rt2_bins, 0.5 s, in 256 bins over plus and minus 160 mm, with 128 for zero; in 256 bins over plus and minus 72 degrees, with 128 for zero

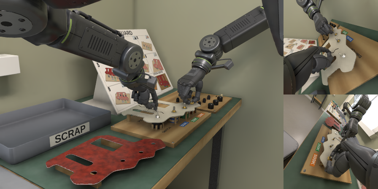R 465 -124 29, -1 5 -100, -6 100 5, 6, tips 14 26 90, 15 53 91, 6 36 61, -8 33 54, -18 33 49. L 473 58 35, 14 0 -99, -38 92 -5, 0, tips 27 -66 80, 24 -92 102, 5 -33 54, -8 -32 50, -19 -32 46. Base. Camera -68 461 273, 78 -57 -26, -59 -81 1

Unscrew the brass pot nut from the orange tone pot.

0 127 129 129 128 128 195 255 129 135 125 129 121 125 128 128 123 128 128 125 128 128 125 128 128 128 128 128 128 254 128 128 128 128 128 129 128 128 128 128 128 128 128 128 128 128 128 128
